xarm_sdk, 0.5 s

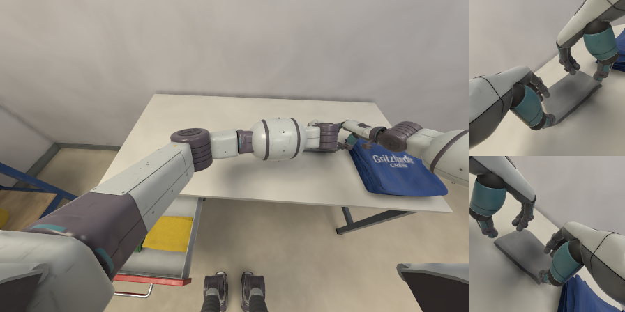R 664 -513 896, 20 5 -98, 96 21 20, 46, tips 22 25 153, 30 91 154, 6 91 154. L 666 -375 896, 20 -7 -98, -94 28 -21, 46, tips 21 -24 153, 30 -91 154, 6 -91 154. Base. Head 0 55. Camera 154 0 1489, 57 0 -82, 0 -100 0
right.set_servo_cartesian([664.3, -512.9, 895.7, 168.3, -0.1, 102.3])
right.set_gripper_position(329)
right.move_thumb(21.5, 24.7, 153.1)
right.move_index(29.8, 91.2, 154.5)
right.move_middle(5.8, 91.1, 154.3)
left.set_servo_cartesian([665.6, -374.9, 896.1, -167.9, -0.4, -106.4])
left.set_gripper_position(331)
left.move_thumb(21.5, -24.4, 153.3)
left.move_index(29.8, -90.9, 154.4)
left.move_middle(5.7, -91.4, 154.5)
base.move(0.0, 0.0, 0.0)
head.move(0.0, 54.9)

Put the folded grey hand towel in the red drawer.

right.set_servo_cartesian([652.2, -515.9, 908.2, 168.2, -0.7, 102.3])
right.set_gripper_position(332)
right.move_thumb(21.2, 24.0, 153.4)
right.move_index(29.8, 91.1, 154.5)
right.move_middle(5.8, 91.6, 154.6)
left.set_servo_cartesian([672.1, -364.5, 898.7, -167.9, -0.3, -114.3])
left.set_gripper_position(330)
left.move_thumb(21.5, -23.9, 153.2)
left.move_index(29.8, -91.9, 154.4)
left.move_middle(5.7, -91.6, 154.3)
base.move(0.0, 0.2, 0.0)
